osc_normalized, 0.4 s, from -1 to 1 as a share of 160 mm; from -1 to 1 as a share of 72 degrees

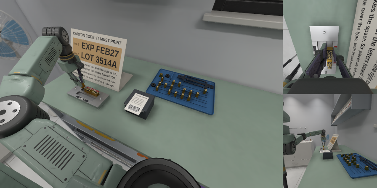R 568 528 901, 0 0 -100, 99 -10 0, 17. Base. Head 21 46. Camera 231 28 1319, 64 24 -73, 35 -94 0

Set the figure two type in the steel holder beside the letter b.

[-0.006, -0.007, -0.111, 0.000, 0.000, 0.000, 0.80, 0.000, 0.000, 0.000, 0.000, 0.000]
